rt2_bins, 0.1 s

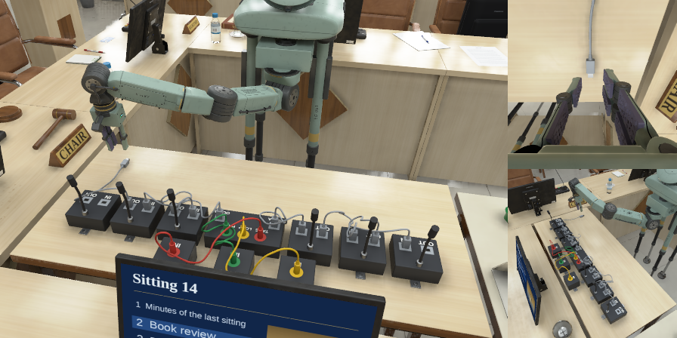R 628 -473 92, -16 0 -99, -2 -100 0, 32. Base. Camera 1649 151 827, -79 -14 -60, -18 98 1

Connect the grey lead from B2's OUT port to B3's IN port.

0 130 129 117 128 135 128 187 128 128 128
